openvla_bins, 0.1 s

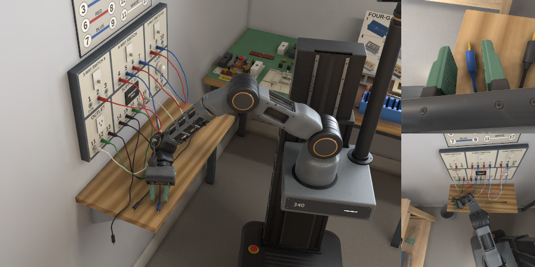R -137 213 1631, -6 94 -34, -100 -4 4, 32. Base. Camera 1213, 3 -79 -62

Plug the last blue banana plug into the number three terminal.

128 131 130 128 128 128 88 128 128 128
